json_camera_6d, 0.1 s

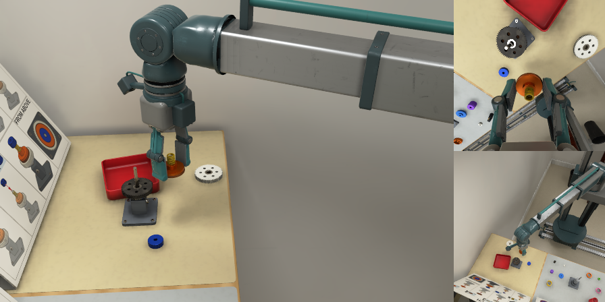R -93 22 926, 1 84 54, 62 -43 65, 43. Camera 634, -1 -84 -54
{"arm": {"position": [-0.093, 0.022, 0.926], "rotation": [-0.781, -0.331, 0.530, 0.625, -0.428, 0.653], "gripper": 0.043}}

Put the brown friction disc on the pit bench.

{"arm": {"position": [-0.070, 0.072, 0.954], "rotation": [-0.781, -0.328, 0.532, 0.625, -0.429, 0.652], "gripper": 0.033}}
